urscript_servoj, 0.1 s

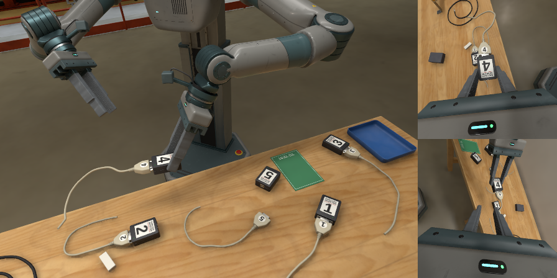R joints 64 13 -52 94 -109 79 -49, 662 110 261, 16 65 -74, 88 25 41, 36. L joints 62 59 -64 104 -106 62 -10, 686 312 169, 43 -32 -84, -76 -64 -15, 49. Torso joints 755. Camera 1059 635 645, -66 -37 -65, -43 90 -7
servoj([1.1090, 0.2354, -0.8995, 1.6355, -1.9073, 1.3749, -0.8548]) # right
rq_move(183) # right
servoj([1.0902, 1.0283, -1.1205, 1.8131, -1.8515, 1.0857, -0.1828]) # left
rq_move(157) # left
set_torso([0.755])

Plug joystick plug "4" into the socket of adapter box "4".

servoj([1.1097, 0.2360, -0.8996, 1.6375, -1.9069, 1.3768, -0.8524]) # right
servoj([1.0596, 0.9363, -1.1348, 1.7216, -1.9129, 1.0848, -0.0173]) # left
rq_move(177) # left
